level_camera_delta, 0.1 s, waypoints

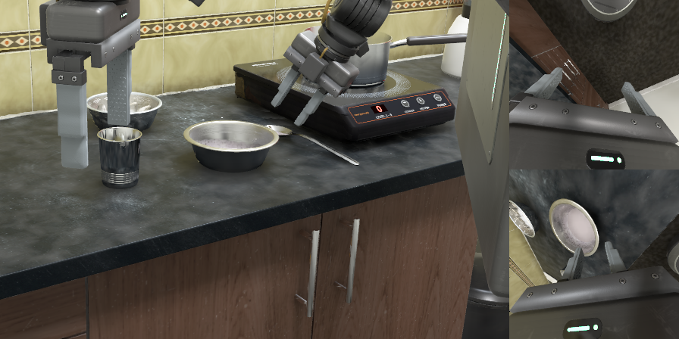R 79 411 1353, -47 87 17, 77 50 -40, 40. L -128 249 723, 0 100 0, -15 0 -99, 110. Camera 531, 2 36 93, 100 -5 0

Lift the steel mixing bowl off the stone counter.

R507525524509480506500 L500500500
